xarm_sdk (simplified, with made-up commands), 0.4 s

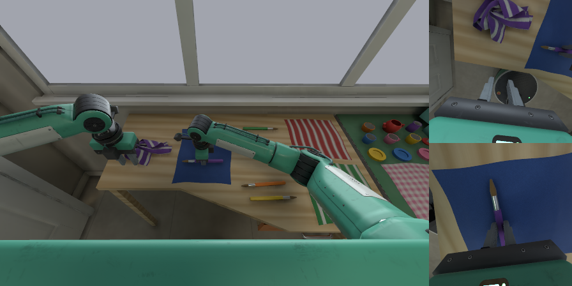R 530 48 756, 1 -1 -100, 100 1 1, 15. L 430 283 911, 0 0 -100, 0 -100 0, 30. Base. Head 0 52. Camera 130 2 1395, 61 0 -79, 0 -100 0
right.set_servo_cartesian([530.2, 47.6, 756.5, 179.7, 0.4, 90.8])
right.set_gripper_position(114)
left.set_servo_cartesian([430.3, 283.0, 911.4, 179.8, 0.2, 0.1])
left.set_gripper_position(234)
base.move(0.0, 0.0, 0.0)
head.move(-0.1, 52.0)

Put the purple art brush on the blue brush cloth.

right.set_servo_cartesian([531.0, 47.4, 756.5, 179.6, 0.4, 90.8])
right.set_gripper_position(230)
left.set_servo_cartesian([430.4, 283.0, 911.4, 179.7, 0.2, 0.1])
base.move(0.0, -0.1, 0.0)
